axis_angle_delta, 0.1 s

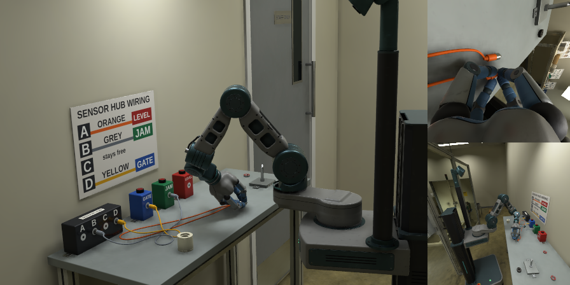R 414 -217 33, -45 -59 -68, -85 5 52, 7, tips 0 -18 157, 10 0 160, 0 8 160, -19 0 157. Base. Camera 35 1632 683, 24 -94 -22, -97 -24 -4

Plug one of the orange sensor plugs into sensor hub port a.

position: -0.1 0.1 2.0; rotation: -0.67 0.43 -0.61 0.1; gripper: 0.0; thumb: 0.0 0.5 -0.2; index: -1.5 0.0 -0.8; middle: 0.0 -1.6 -0.8; ring: 0.7 0.0 -0.3
base: 0.0 0.0 0.0
